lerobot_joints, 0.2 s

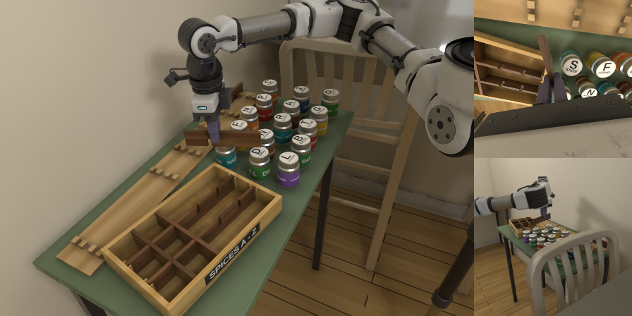R joints 48 98 -83 108 -79 96 39, 703 52 129, -3 -2 -100, 37 -93 1, 7. Torso joints 587. Base. Camera 297 578 585, 44 -65 -62, -86 -51 -7
{"j1.pos": 47.7, "j2.pos": 98.3, "j3.pos": -83.4, "j4.pos": 107.8, "j5.pos": -79.0, "j6.pos": 95.6, "j7.pos": 39.4, "grip.pos": 6, "t1.pos": 586.7, "forward.pos": 0.0, "left.pos": 0.0, "turn_left.pos": 0.0}

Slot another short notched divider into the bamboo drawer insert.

{"j1.pos": 44.1, "j2.pos": 99.4, "j3.pos": -83.9, "j4.pos": 109.4, "j5.pos": -77.6, "j6.pos": 94.1, "j7.pos": 54.1, "grip.pos": 0, "t1.pos": 586.7, "forward.pos": 0.0, "left.pos": 0.0, "turn_left.pos": 0.0}
